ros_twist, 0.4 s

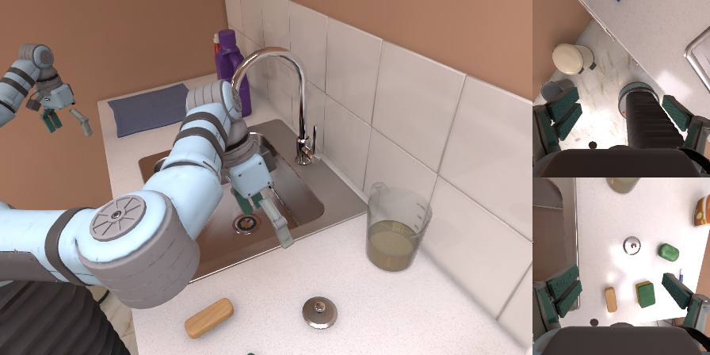R 301 -523 1108, 1 -29 -96, -65 -73 21, 120. L 553 211 1031, 0 0 -100, 0 -100 0, 120. Camera -93 -702 1560, 71 32 -62, 36 -93 -7

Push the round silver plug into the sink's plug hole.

right_twist: {linear: {x: -0.014, y: -0.140, z: -0.161}, angular: {x: -0.61, y: -0.61, z: -1.56}}
right_gripper: {position: 0.120}
left_twist: {linear: {x: 0.000, y: 0.000, z: 0.000}, angular: {x: 0.00, y: 0.00, z: 0.00}}
left_gripper: {position: 0.120}
